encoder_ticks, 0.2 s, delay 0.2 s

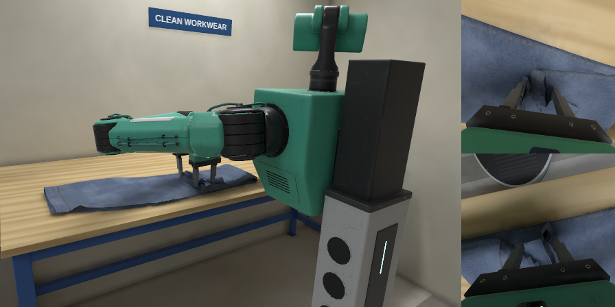R joints 90 0 -98 99 84 -86 99, 454 123 838, 8 -6 -99, 0 100 -6, 60. L joints 81 34 -85 98 -93 91 64, 579 123 841, -8 -4 -100, 0 -100 4, 61. Torso joints 543. Base. Camera -524 703 1248, 79 -56 -25, -57 -82 5
3068,2051,934,3177,3001,1068,3178,60,2965,2429,1081,3160,992,3079,2774,61,543,0,0,2048

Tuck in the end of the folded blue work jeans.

3069,2092,943,3219,2986,1129,3185,60,2989,2396,1056,3147,980,3131,2802,61,539,0,0,2048
